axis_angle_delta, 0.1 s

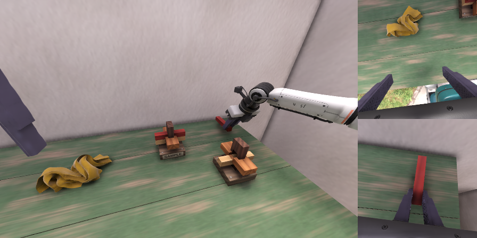R 615 -413 49, 49 -1 -87, -2 -100 0, 23. L 340 220 283, 0 0 -100, 0 -100 0, 128. Base. Camera 158 -23 402, 84 -22 -49, -25 -97 0

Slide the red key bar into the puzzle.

right position: -4.2 -0.9 1.6; rotation: -0.01 0.05 1.00 21.0; gripper: 0.0
left position: 0.0 0.0 0.0
base: 0.0 0.0 0.0
